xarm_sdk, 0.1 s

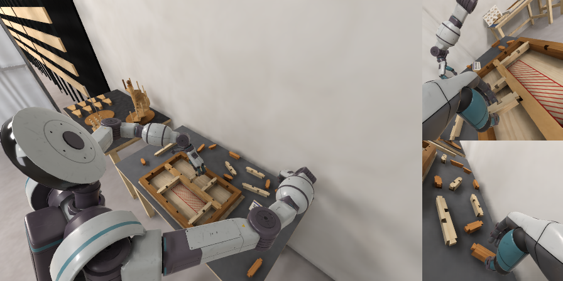R 955 -335 840, 0 0 -100, 64 77 0, 33, tips 21 31 153, 33 85 155, 9 85 154. L 665 143 875, 8 0 -100, 2 100 0, 19, tips 21 -37 153, 34 -77 154, 9 -77 154. Base. Camera 135 -567 1848, 53 57 -63, 69 -72 -6
right.set_servo_cartesian([954.8, -335.3, 840.1, 179.9, -0.1, 140.0])
right.set_gripper_position(238)
right.move_thumb(21.0, 31.1, 153.3)
right.move_index(33.3, 84.8, 154.9)
right.move_middle(8.9, 84.9, 154.4)
left.set_servo_cartesian([664.8, 142.9, 874.5, 180.0, 4.8, 179.0])
left.set_gripper_position(135)
left.move_thumb(21.1, -37.5, 152.9)
left.move_index(33.7, -76.9, 154.3)
left.move_middle(8.9, -76.8, 154.0)
base.move(0.0, 0.0, 0.0)

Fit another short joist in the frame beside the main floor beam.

right.set_servo_cartesian([954.6, -335.6, 837.9, 179.9, -0.1, 140.0])
right.set_gripper_position(241)
right.move_thumb(20.9, 31.2, 153.3)
right.move_index(33.3, 84.7, 155.0)
right.move_middle(8.9, 85.1, 154.3)
left.set_servo_cartesian([664.6, 142.5, 873.5, 180.0, 4.8, 179.0])
left.set_gripper_position(25)
left.move_thumb(22.2, -51.6, 148.9)
left.move_index(32.7, -69.8, 152.2)
left.move_middle(8.1, -68.9, 151.1)
base.move(0.1, 0.1, 0.0)
